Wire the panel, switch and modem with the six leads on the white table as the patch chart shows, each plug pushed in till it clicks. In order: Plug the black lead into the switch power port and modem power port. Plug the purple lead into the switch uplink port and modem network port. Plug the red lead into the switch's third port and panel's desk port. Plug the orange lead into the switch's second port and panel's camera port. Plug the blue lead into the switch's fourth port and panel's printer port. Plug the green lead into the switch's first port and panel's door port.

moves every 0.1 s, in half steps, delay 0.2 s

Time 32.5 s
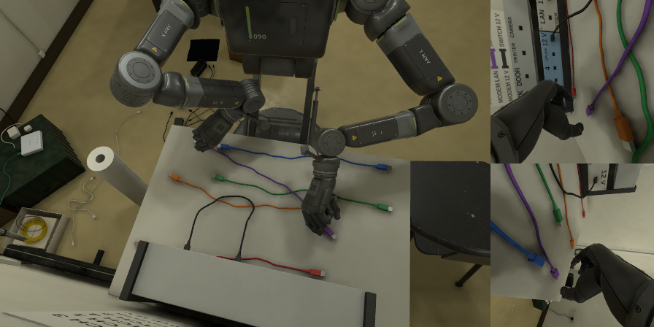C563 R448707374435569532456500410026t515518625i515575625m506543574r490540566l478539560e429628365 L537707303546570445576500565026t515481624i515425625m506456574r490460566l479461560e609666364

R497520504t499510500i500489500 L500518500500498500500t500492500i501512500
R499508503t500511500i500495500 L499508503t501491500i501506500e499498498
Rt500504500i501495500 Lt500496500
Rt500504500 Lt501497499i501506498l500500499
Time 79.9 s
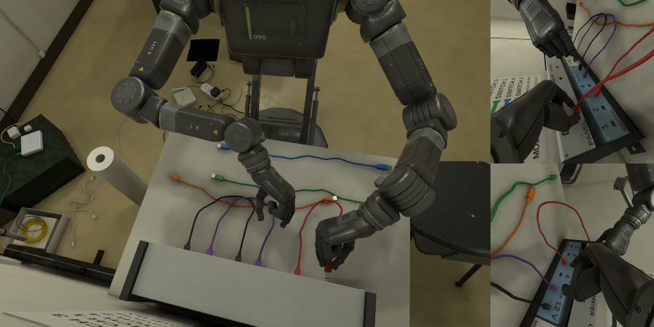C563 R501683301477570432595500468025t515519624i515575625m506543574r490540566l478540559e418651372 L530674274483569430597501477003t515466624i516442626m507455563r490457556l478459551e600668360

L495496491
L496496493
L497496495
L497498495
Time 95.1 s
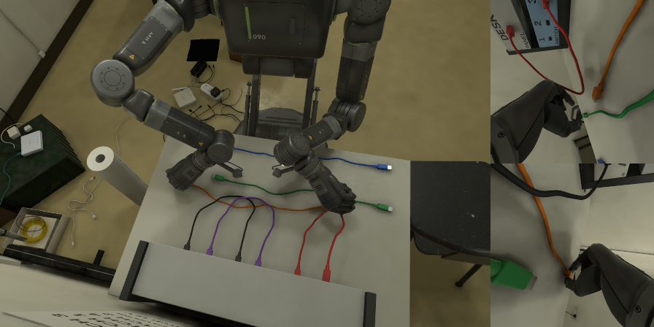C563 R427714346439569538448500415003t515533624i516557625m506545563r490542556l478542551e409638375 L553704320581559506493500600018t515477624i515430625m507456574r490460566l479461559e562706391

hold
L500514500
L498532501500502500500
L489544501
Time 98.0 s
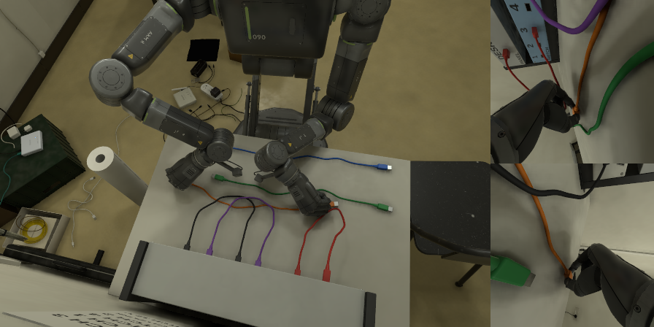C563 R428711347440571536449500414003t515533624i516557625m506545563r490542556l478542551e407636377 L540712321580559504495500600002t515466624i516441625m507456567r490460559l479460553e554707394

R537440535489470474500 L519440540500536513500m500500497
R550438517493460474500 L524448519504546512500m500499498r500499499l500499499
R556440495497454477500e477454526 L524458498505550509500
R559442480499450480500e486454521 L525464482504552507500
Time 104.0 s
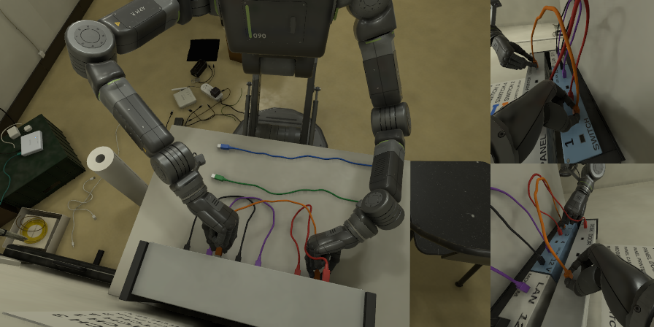C563 R470675284487572432597497478003t515533624i516557625m506545563r489543556l478542551e407614378 L527700271479556420597505477002t516465624i516441625m507455563r490457556l478458550e587689371

L503498510
Lt502486496i503515495
hold
Li502514495
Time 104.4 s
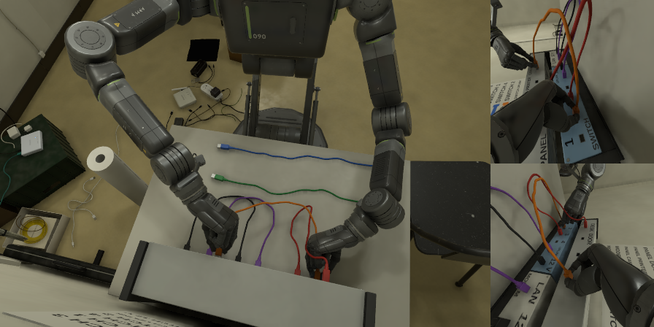C563 R470675284487572432597497478003t515533624i516557625m506545563r489543556l478542551e407614378 L527700272479556420597505477002t514465624i516441625m507455563r490457556l478458550e588690372

hold
Rt502523491i504478490m500500501r500500501l501500501 L501498502494500501500t503476490i504524489r500500501l501501501
Rt505535483i507466481 L501500502482500505500t505463481i507536480
R498498501494500501500t506538480i508464478e499506498 L498500501479498507500t506461479i508538477
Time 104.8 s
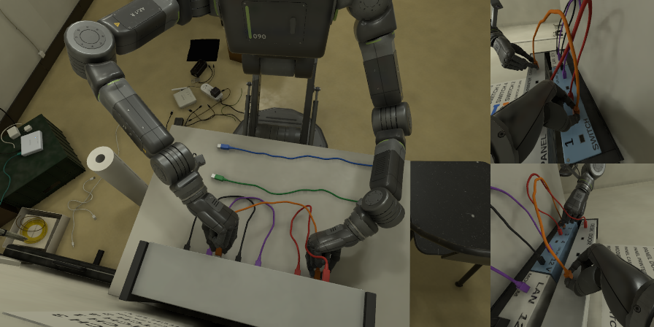C563 R470675284487572432597497478003t515533624i516557625m506545563r489543556l478542551e407614378 L527700272479556420597505477002t515465624i516441625m507455563r490457556l478458550e588690373

R501502502486500503500t505538480i507463477m500500499r500500499e488520504 L498502501480498506500r500500499
R502502504478500505500l500500499 L497500499481498503500l500499500
R501502502473500505500 L498500496483500502500t506462479
R500504500467502506500e468610517 L499498494488500502500i508539477
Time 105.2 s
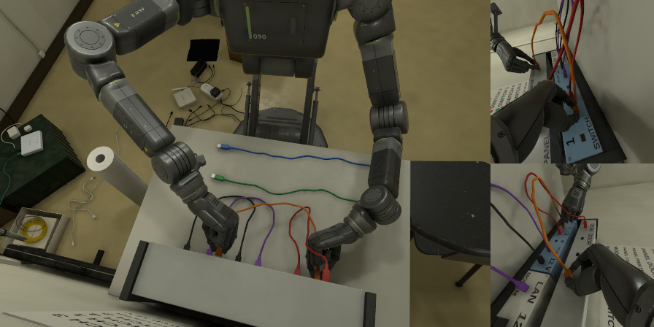C563 R470675284486567428597497478002t515535623i516557625m506545563r490543557l478542552e405618379 L527700272477543413597506477001t515464624i516441625m507455563r490457557l479459551e587695377

R499502498464502508500 L499498489
R494500494474502507500 L497496486
R493498488 L497496481
R493496483 L498496479
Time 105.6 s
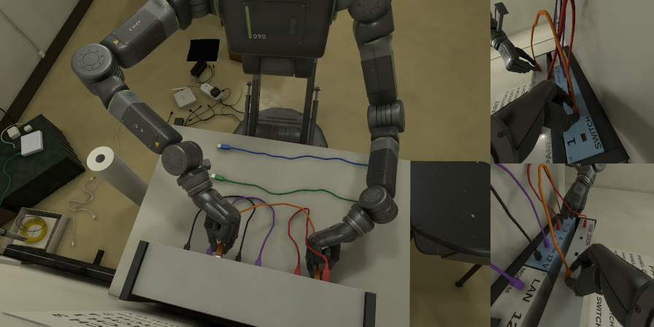C563 R470675284482550415597496478001t515535623i516557625m506545563r490543556l478542551e400637382 L527700271477538410597506477000t515463623i516441625m507455563r490457556l478458551e587695378

R491496480 L497498477
R490498478 L495498473
R490498476 L495498473
L496498475
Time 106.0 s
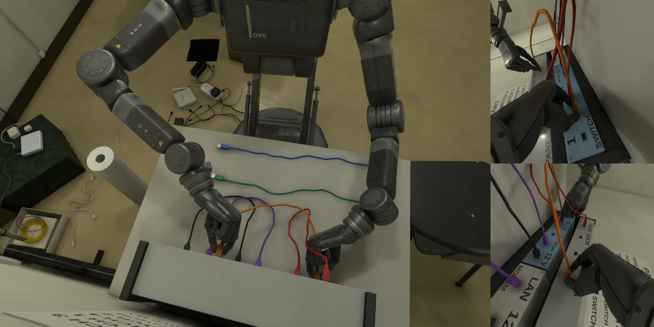C563 R470675283482548414597497478001t516535623i516557625m506545563r490543556l478542551e401637381 L527700270476538410597505477000t516463623i516441625m507455563r490457556l478458551e585694376

hold
hold
R494498494t503529487i505471485 L499498489t505463480i508539477
R496498502t501510497i502489496 L502498499t503476489i505526487m500500502r500501502l501501501
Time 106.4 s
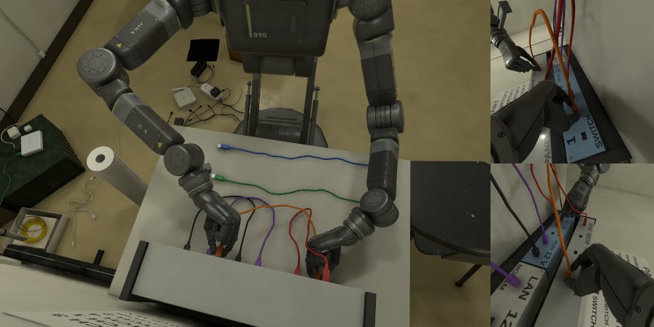C563 R470675282482548414597496478001t516535623i517557625m506545563r490543556l478542551e401637381 L527700269476538410597505476000t516463623i516441625m507455563r490457556l478458551e585694376

R497498506500500500500t500499500i500501500 L502496504500500500500t500503499i500500498m499500504r500503504l501501503
R498494513t500499500 L502494508502500499500t499523501i499479500m499501506r500502508l501503506
R501480527507500501500t500498500i499501500 L505484513512500496500t499526501i499475500m499501509r500501507l501502507
R503462548514502501500t500497500 L509474525522500490500t500522500i500478500r500500505l500501505
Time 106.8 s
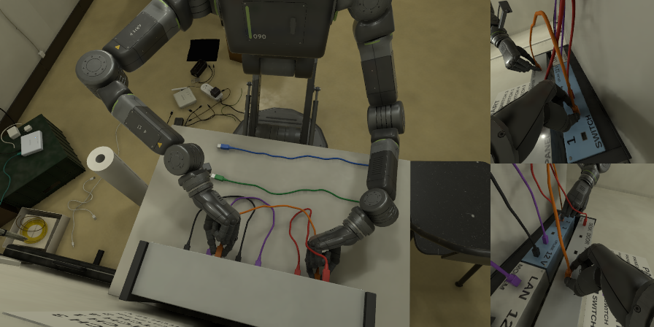C563 R470675282482548414597496478004t516534624i517560626m506545563r490543556l478542551e400637382 L527700270476538411597505476004t515466623i516440625m506455566r490459559l479459553e587694377

R504462575516510500500t500494500i499503499m500500502r500499501l500499501 L513460534533502485500t500509500i500493500
R504482597516520500500t500490500i499510499m500501504r500497503 L518456542543498484500t500501500r500500501l500500502
R504508609511530499500t500486501i500516500m500499507r500498506l501498505 L536456563543486486500
R504526614506540499500t500484501i500518501m500499504r500500505l501499503 L554460584536472490500i500501500e552492522
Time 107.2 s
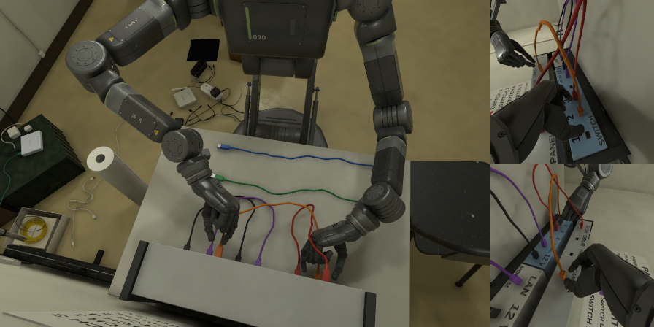C563 R470670294478555420596499473010t515529624i516562625m506545564r490542557l478541551e396631386 L529695275479555419597503477039t515490624i515416625m506456574r490460566l479461559e592688373

R503536616504546498500i500512500m500499506r500500503l501498504 L570470601527462495500e560510552
R503538616502546499500m500499505r500500502l501499504 L576476605519456501500
R502540614502548499500r500500502e532544474 L579482605514452501500l500500499
R501540613504550498500r500500502l500500503e548546463 L579482605512452501500
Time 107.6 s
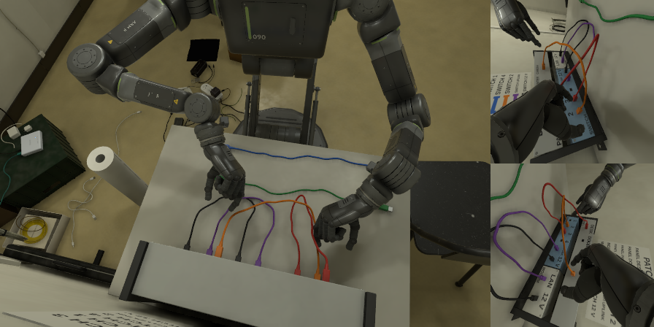C563 R470675317458559431585500448035t515513625i516581625m506544571r490540562l479539556e396640387 L541689293498573431600501497037t515489624i515417625m506456574r490460566l479461560e604689382

R503536603503550496500r500500502e563552457 L575486603512450501500e544510578
R503532591503550496500r500500502e570556458 L571492598509450500500e533514575
R503522564503540496500e561540465 L550498573504460498500
R507514539503526496500e547506468 L529502546501472497500
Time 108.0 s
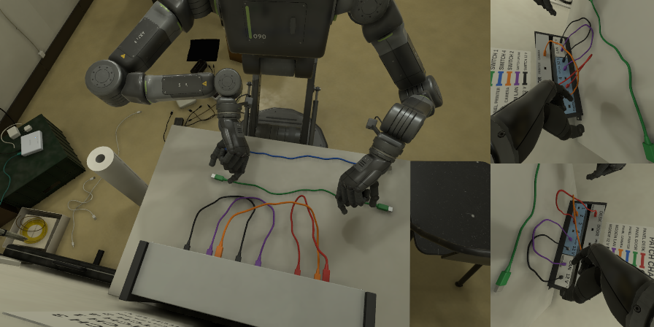C563 R469683340439561450563499422036t515511625i515582625m506543574r490540565l478539560e406650380 L558686315519578440595501531037t515489624i515417625m506456574r490460566l479461560e614691398

R516510526504516495500e551424450 L517506527499478498500
R502508521504518498500e564356441 L513506525498480496500
R491504521501522502500e561370454 L514506526498480496500
R492508527502524499500e561414470 L517510527498478496500
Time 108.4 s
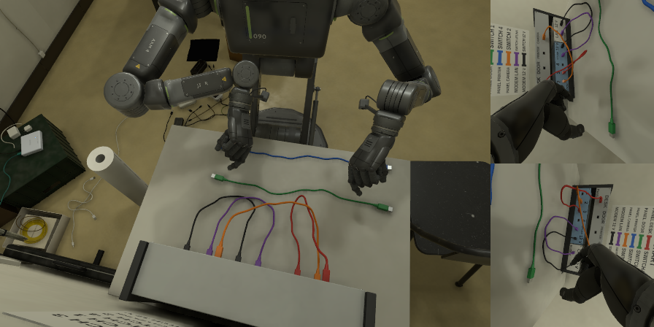C563 R471687348433564462548499412037t515511625i515582625m506543574r490540566l478539560e417638371 L564687324532577445587500550037t515489624i515417625m506456574r490460566l479461560e614693405

R500514543503534494500e586422470 L525520525497466495500
R501518556502544492500e608424472 L534534521494454494500
R499518562502550495500e604444479 L537544523494446492500
R501518561502548495500e581474486 L533544528494448492500
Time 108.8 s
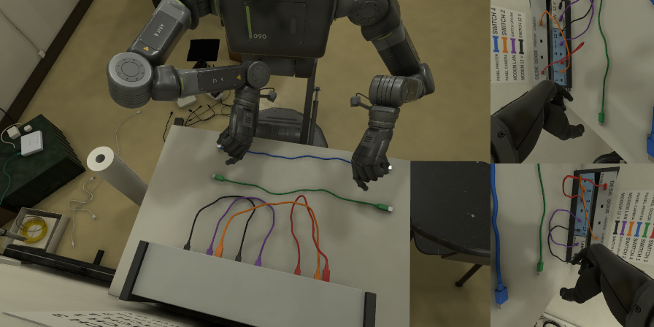C563 R469689356428566477529499404037t515511625i515582625m506543574r490540566l478539560e434620364 L569690329544575452575499567037t515489624i515418625m506456574r490460566l479461560e611698412

R500518552502542495500e554498491 L525538534494454492500
R498522544502536495500e535510493 L521532539494458494500
R497530529502532495500e522524495 L514530543495464496500
R500536516503526496500e511534494 L508528541498472496500
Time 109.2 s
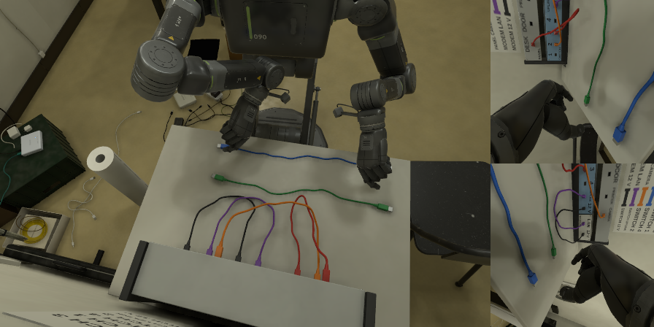C563 R469693368427568501498499400037t515511625i515582625m506543574r490540566l478539560e447618362 L577699336562571467547500588037t515489624i515417625m506456574r490460566l479461560e603703422

R500534504502518499500e509530495 L504520534498480496500
R500530500500512500500e507528496 L502516526499484498500
R499516498500506500500 L501508515
hold
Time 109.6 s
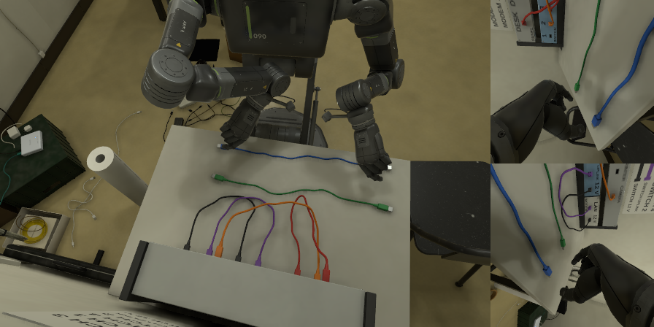C563 R469700371429569513482500402037t515511625i515582625m506543574r490540566l478539560e449624362 L579704344568570478530501595037t515489624i515417625m506456574r490460566l479461560e598705429

hold
hold
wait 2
R497500499 L497496499
hold
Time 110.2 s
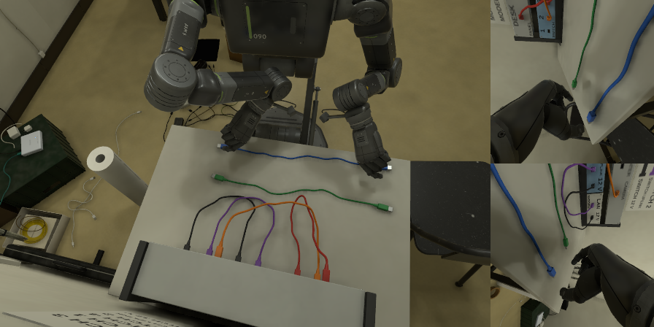C563 R469701371429569515480500402037t515511625i515582625m506543574r490540566l478539560e449625361 L579705345569570480527501596037t515489624i515417625m506456574r490460566l479461560e598706430

R497500499
hold
hold
R493522499t500503500i500497500e493524499 L506516508500494500500t500497500i500504500
R487546500t500508500i500491500e488548499 L514532513500486500500t500491500i500509500
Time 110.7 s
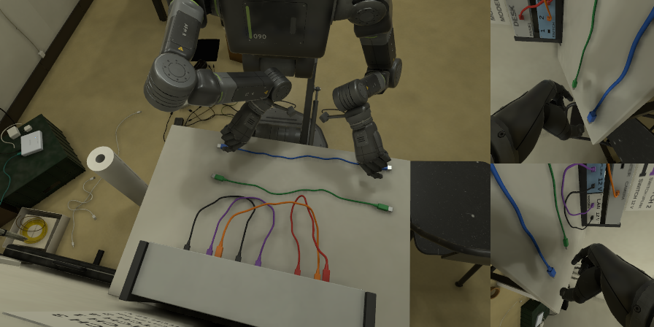C563 R469702371429569515480500402037t515511625i515582625m506543574r490540566l478539560e449625361 L579705345569570480527501596037t515489624i515417625m506456574r490460566l479461560e598706430

R485554501t500511500i500488500e488552499 L515540515502486499500t500489500i500512500
R488548499t500511500i500488500 L511534512500488500500t500489500i500512500
R493534499t500510500i500489500 L508524507t500490500i500512500
R496520502t499510500i500489500e496522502 L502514504t500490500i500512500
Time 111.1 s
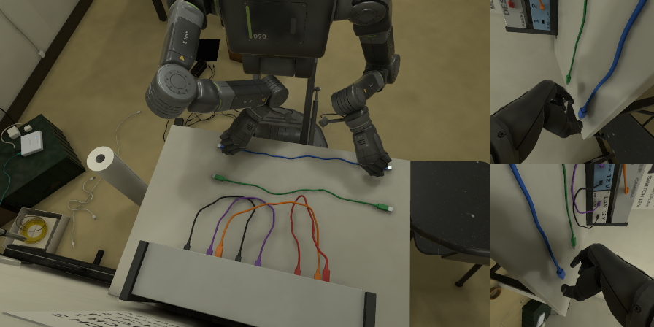C563 R467711371429569515480500402020t516522625i516571625m506543574r490540566l478539560e447634361 L582712348570570486519500598020t515478624i515429625m506456574r490460566l479461560e597705435

R498508501t499511500i500490500 Lt500490500i500506500
Rt500503499i500497499 L497500499t500494500i500506500
Rt501508498i501492498m500500498r500500498l501501498 Lt500496500
Rt501512496i502488496m500500497r500500497 Lt500498499i500503499
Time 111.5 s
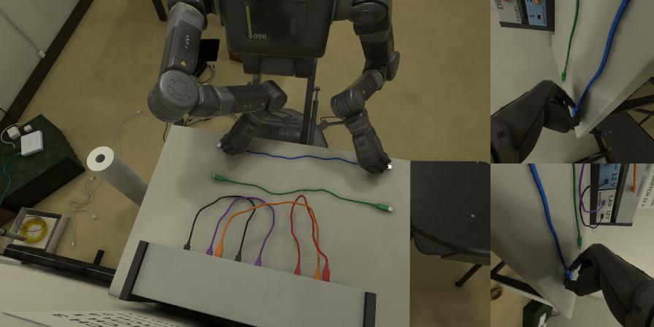C563 R466714371429569515480500402005t515532625i516560625m506543574r490540566l478539560e446637362 L583714349570570487518501598004t515467625i515439626m506456574r490460566l479461560e597705437

Rt501514496i502487496m500500497r500500497l501500497 Lt501492497i501507497m500501498r500500498l500500499
Rm500500497r500500497l501500497 Lt501487495i502512495m500500497r500500497l500500497
Ri502488496m500500497r500500497 Lt501486495i502513495r500500497l501500497
R498486501500498496500m500500497r500500497l500500498 L497486499500502500500m500500497r500500497
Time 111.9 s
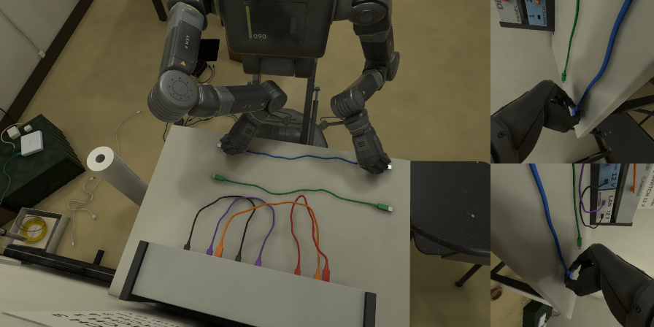C563 R466714371429569515480500402002t515533624i516558625m506544571r490540562l479539557e446637362 L583714348570570487518501598002t515466624i516441625m506456573r490460564l479461558e597705437

R498462501499494489500m500500497r500500497l500500498e482460500 L496464497501508502500t502487496m500500497r500500497l501499498
R496438488499488485500e480416504 L485448481502518504500m500500497r500500497l500500498
R495422469500480482500m500500497r500501497l500501498e459390513 L466444453504530507500m500500497r500500497l500500498
R495408448502472478500e430380530 L449438434505542509500m500500497r500499497l500500498
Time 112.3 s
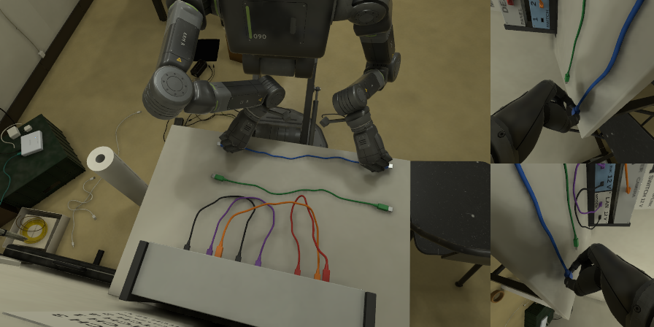C563 R466708370433573511484501401002t515533624i516558625m506544567r490540559l479539554e443628362 L582708347569571483524500597002t515466624i516442625m506456569r490460561l479460555e599705433

R495402435503466476500m500500497l500501498 L438432431506548508500
R494398429504462473500 L433428434505552509500m500500497r500499498l500499498
R493398427504462473500m500501498r500501499l500501499 L433428438505554509500
R495398426502462474500 L430432437505554509500m500500497r499499498
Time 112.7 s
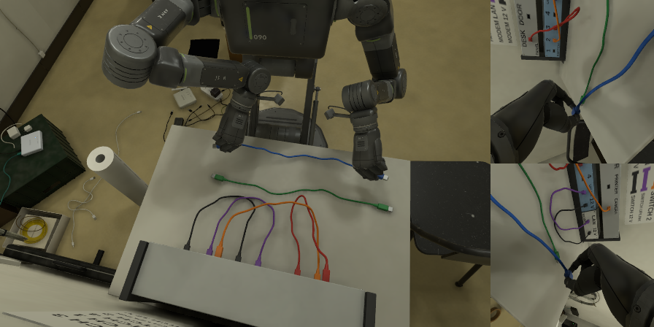C563 R466689357445584499507503400003t515533624i516558625m507544564r490541557l478541552e425606371 L570696332556575466553499585002t515466624i516442625m506455566r490459558l479460553e599705411

R495396423502460474500 L426436433504554507500
R496410425500458479500r499501499 L416444436502554504500r500499499l500499499
R502430427494454489500 L405452442499552503500
R509458432490450498500 L397458446496552502500
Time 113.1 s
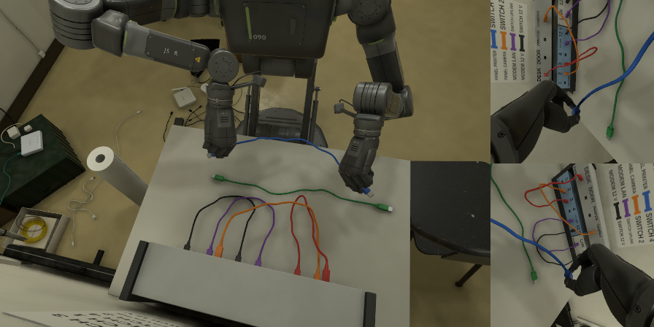C563 R467669341462592487535502406003t515533624i516558625m507545563r490542556l478541551e403598388 L554683318537578450581499558002t515466624i516442625m506455563r490458556l478459552e597698389

R514480438486450508500 L393460448494552501500
R516496444482452514500e495512496 L391460449494550501500
R517500448482452517500e502508492 L392460451496550500500
R517500448482452517500e502508492 L396480449493550499500
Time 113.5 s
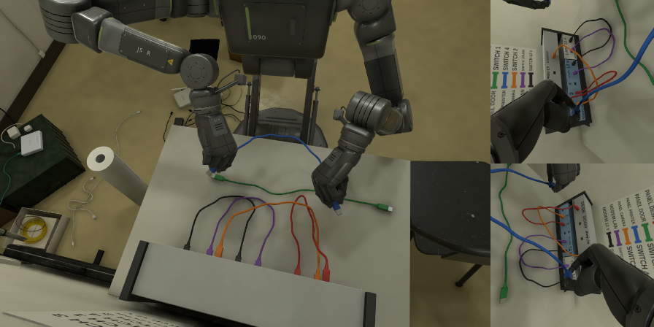C563 R469663327467588467565496424003t515533624i516558625m507545563r489543556l478541551e399600391 L532674307517577438597500526002t515466624i516442625m506455563r490458556l478459551e588691373

R517500448482452514500e502510492 L404514447491548500500
R516500449482454514500 L423554448492540502500
R514498450482456514500 L449584455492530502500e478520514
R511506449484460513500 L468598461494522501500
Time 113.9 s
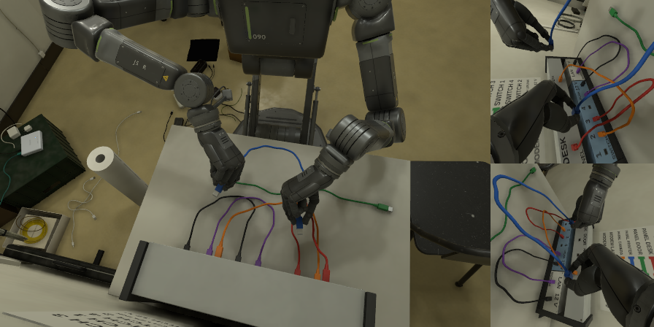C563 R473663315472580446587497450003t515533624i516558625m507545563r489543556l478541551e400602389 L512675295496573432600500494002t515466624i516442625m506455563r490458556l478459551e580686365

R508516448487466509500 L477590465494516501500
R504526448489474506500 L482574462494512501500
R502532453491484505500 L486556462496508502500
R499528464494492501500 L491538466498506501500
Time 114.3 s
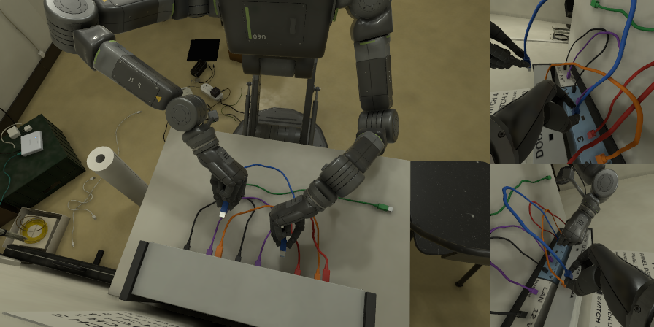C563 R475666303481572433596500473003t515533624i516558625m507545563r489543556l478541551e403603386 L506693287486570430598500481002t515466624i516442625m506455563r490458556l478459551e577690368

R500524475496496500500 L493526474498504501500
R499514485t503513496r500501500 L496514484
R500504496498498501500
hold
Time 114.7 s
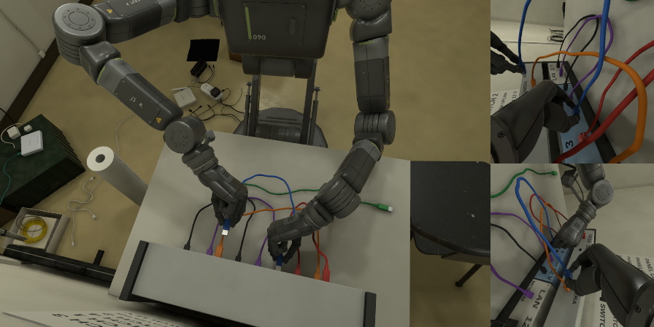C563 R475672297484570430597500477003t515533624i516558625m507545563r489543556l478541551e405608382 L504699280484570430597500478002t515466624i516442625m506455563r490458556l478459551e575689367

hold
R501498502
hold
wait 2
R504496503
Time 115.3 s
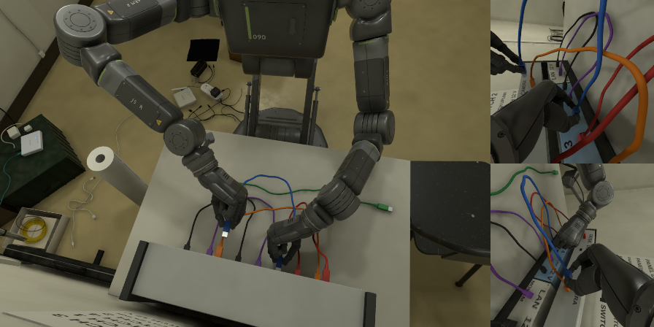C563 R475672297484570430597500478003t516533624i516558625m507545563r490543556l478541551e405607382 L504699280484570430597500478002t515466624i516442625m506455563r490458556l478459551e575689367

hold
R502498504 L503498501
hold
L501498502
hold
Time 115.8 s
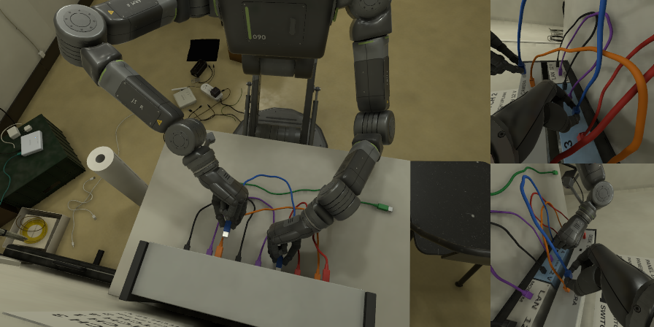C563 R475672297484570430597500478003t516533624i516558625m507545563r490543556l478541551e405608382 L505699280484570430597500478002t515466624i516442625m506455563r490458556l478459551e575689367

L499498498503500505500
L497496495505500509500
L497496490502500508500
L498496492500500504500
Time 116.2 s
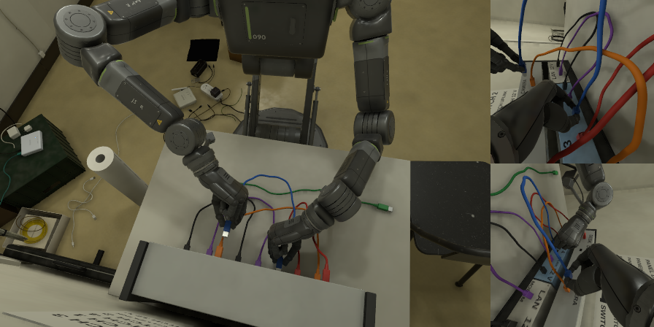C563 R475672297484570430597500478003t516533624i516558625m507545563r490543556l478541551e405608382 L504700279482570431597503478002t515466624i516442625m506455563r490458556l478459551e574689367

L499498494
L497498495
L497498495
L497498495
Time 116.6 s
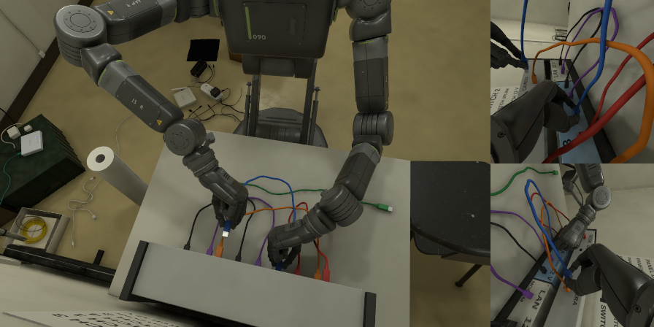C563 R475672297484570430597500478003t516533624i516558625m507545563r490543556l478541551e405608382 L504699278480570431597505478002t515466624i516442625m506455563r490458556l478459551e573688366

hold
Rt501513496
hold
hold
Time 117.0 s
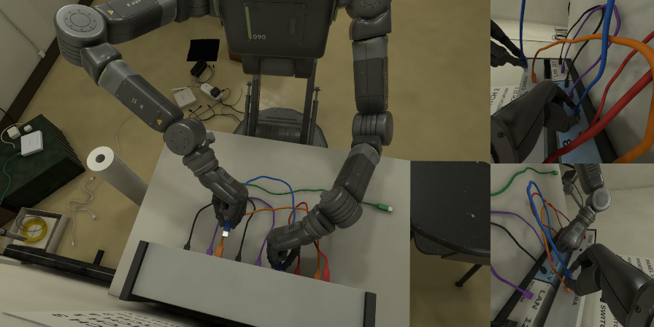C563 R475672297484569430597500478003t516533624i516558625m507545563r490543556l478541551e405608382 L503699277480570431597505478002t516466624i516442625m506455563r490458556l478459551e573688365

L499500498484500504500t503477491i504522491m500500501r499499501
L499502498468498508500t505465483i507533482
L502504499460498510500t505462480i508535479r500499500
L501502497462498509500i507536478m500500499
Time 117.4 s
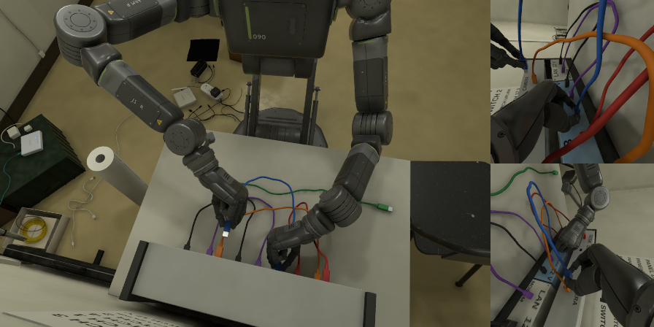C563 R475672297484570430597500478003t515533624i516558625m507545563r490543556l478541551e405608382 L503700277479562425597506478001t516465624i516442625m506456564r490457557l478459551e574691368

L501500493473498505500t504463480
L500498487
L498496483
L498496479
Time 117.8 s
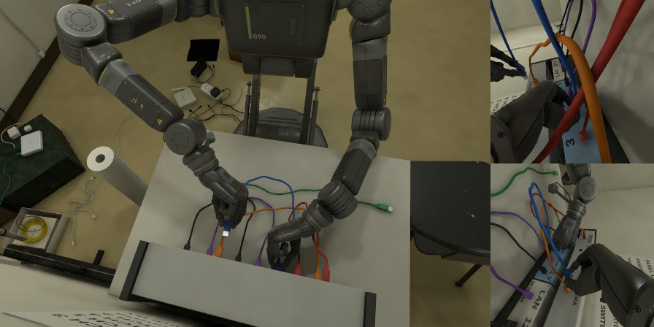C563 R475671297484569430597500478003t515533624i516558625m507545563r490543556l478541551e405608382 L503700276478547415597505477000t517464623i517442625m506456563r490457556l478459551e575695373

L497496477
L498496476
L498498479
hold
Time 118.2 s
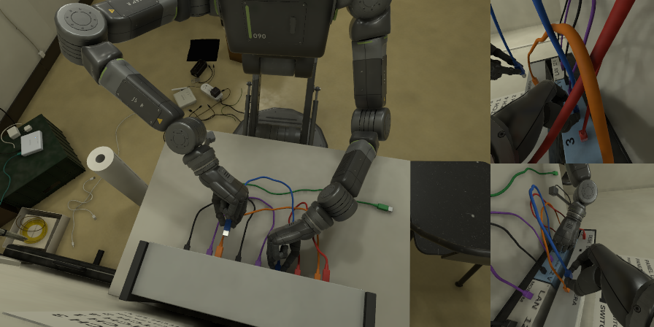C563 R476671297484569430597500478003t515533624i516558625m507545563r490543556l478541551e405608382 L503700275478548415597505477000t517464623i517442625m506456563r490457556l478459551e574694372

hold
L500498491t503471487i505529485
L502496499498500501500t500490497i501511497
L502496504500500500500t500501500i500499500
L502492508502500499500i500499500
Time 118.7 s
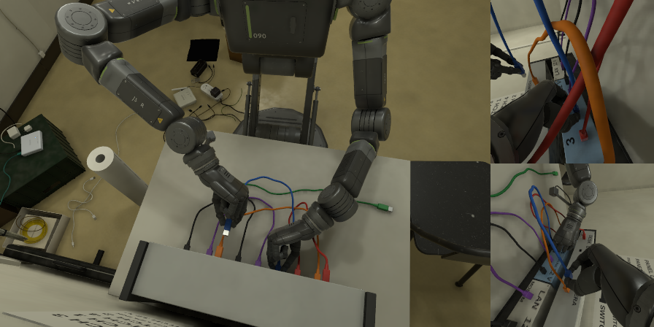C563 R476671297484569430597500478003t515533624i516558625m507545563r490543556l478541551e405608382 L503700275478547415597505477001t517465623i517442625m506456563r490457556l478459551e575694372

L503476523506500494500t500501499i500498499e501500502
L506452542513500491500t500501500i500498500
L510428561518500488500t500505500i500495500m500500502r500501501l500501501
R505498502 L514412565523500488500t499507500i499493500m500503504r500502503l501502503
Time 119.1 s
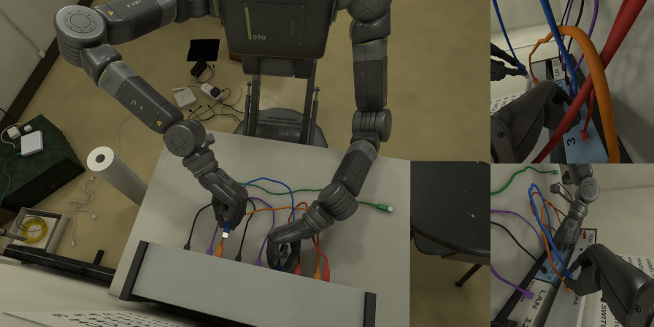C563 R475672296484570430597500478003t515533624i516558625m507545563r490543556l478541551e405608382 L503697277478551417597504477005t517467623i517440625m506456563r490457556l478459551e576694372

R523500488 L516398568522500490500t499506500m500501507r500501503l501502505
R543502475 L521394566521498493500i499497500m500500506r500501506
R557502467 L539408552516496496500t499501501m500500503r500501505e514468472
R561502465 L560422536512494498500m500500502r500501505l500500502e524474481
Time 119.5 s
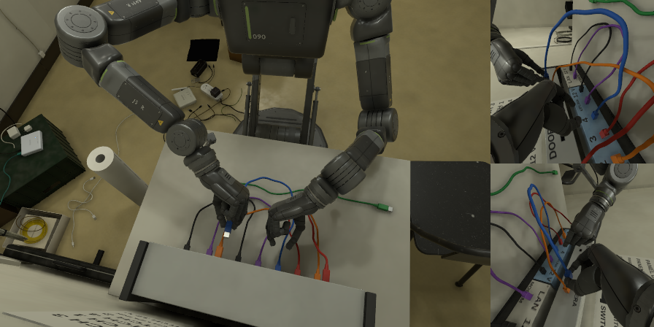C563 R478672295484570430597500478003t515533624i516558625m507545563r490543556l478541551e409608379 L506679291483564425597500477014t516474624i516433625m506457568r490458560l479461555e579688367

R551504468 L576448519506490499500m500500502r500500502
R536506470e548500475 L578466506503490501500m500499504r500500502l500500502
R517506473 L571478501502490499500m500500502l500500502
R502506478 L555484498500492500500m500499502
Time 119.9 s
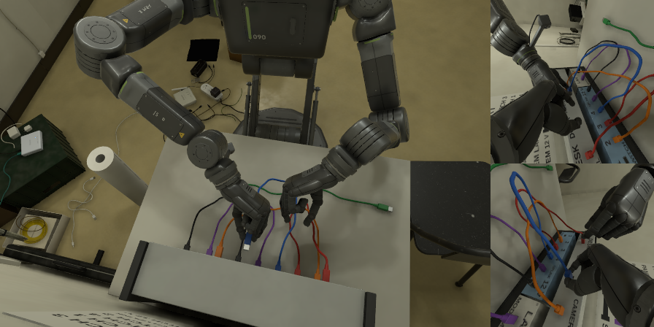C563 R489673288484570430597500478003t515533624i516558625m507545563r490543556l478541551e419609372 L519666297488569428599500483015t515474624i515432625m506457571r490459565l479461557e586684365

R496504488 L531490499
hold
hold
hold
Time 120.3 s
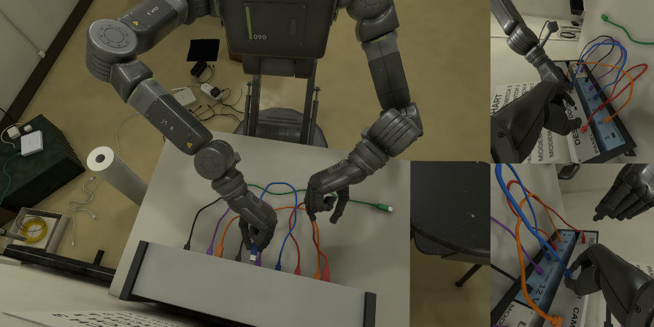C563 R490675284484570430597500478003t515533624i516558625m507545563r490543556l478541551e422609371 L529664297490569428599500487015t515474625i515432625m506456574r490460566l478461559e591683366

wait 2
R498498505
hold
R497498504
hold
